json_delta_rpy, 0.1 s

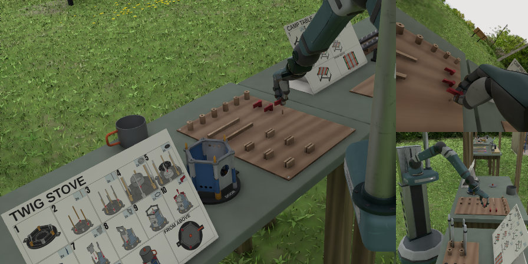R 688 313 54, 7 3 -100, 90 42 7, 4, tips 15 35 124, 21 54 125, 4 54 125. Base. Camera -719 353 737, 86 15 -49, 12 -99 -10

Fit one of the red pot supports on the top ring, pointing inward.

{"arm": {"position": {"x": -12.4, "y": 5.0, "z": 14.9}, "rotation": {"roll": 0.0, "pitch": -0.1, "yaw": 0.9}, "grip": 0.00}}
